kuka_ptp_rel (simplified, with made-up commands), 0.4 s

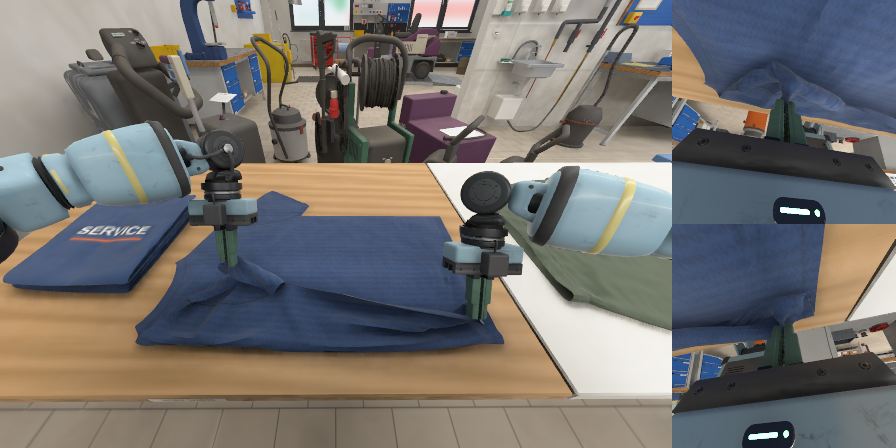R joints 123 47 -99 99 119 -104 54, 412 -252 50, -59 1 -81, -1 -100 -1, 4. L joints 128 32 -102 76 -59 107 -135, 502 213 81, -54 0 -84, 0 -100 1, 4. Torso joints 346. Base. Head 0 42. Camera 218 0 434, 74 0 -67, 0 -100 0

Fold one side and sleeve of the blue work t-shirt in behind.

R: PTP_REL {A1 -2.46, A2 -3.42, A3 -0.92, A4 -7.09, A5 2.21, A6 -3.28, A7 -3.20}
R: GRIP(2.4)
L: PTP_REL {A1 -4.02, A2 -5.62, A3 -1.55, A4 -12.17, A5 0.25, A6 3.12, A7 -6.32}
L: GRIP(3.4)
SET_torso({t1 0.9})
